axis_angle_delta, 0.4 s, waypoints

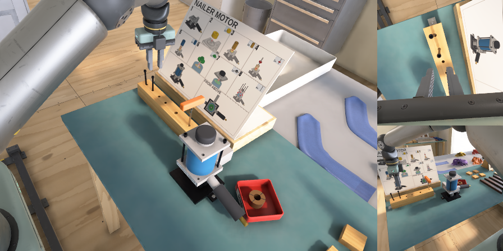R 614 282 991, -1 -1 -100, 98 -21 0, 22. Camera 200 -342 1474, 49 51 -71, 78 -62 9

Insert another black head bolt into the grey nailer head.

position: 0.2 1.6 -1.9; rotation: 0.04 -0.02 1.00 6.6
